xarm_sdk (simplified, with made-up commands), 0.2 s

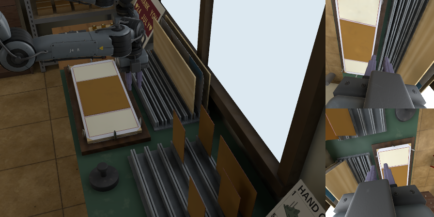R 516 -165 246, 0 0 -100, -100 0 0, 24. L 566 125 247, 1 0 -100, 100 0 1, 23. Base. Camera 274 -1211 1021, 24 73 -64, 95 -31 0
right.set_servo_cartesian([515.9, -164.7, 246.4, -179.9, -0.2, -90.0])
right.set_gripper_position(216)
left.set_servo_cartesian([566.0, 125.5, 246.9, 179.6, 0.1, 90.1])
left.set_gripper_position(208)
base.move(0.0, 0.0, 0.0)

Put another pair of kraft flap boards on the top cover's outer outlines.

right.set_servo_cartesian([515.9, -165.0, 246.5, -179.9, -0.1, -90.0])
left.set_servo_cartesian([566.0, 125.2, 246.8, 179.6, 0.1, 90.1])
base.move(8.3, -62.9, 0.1)
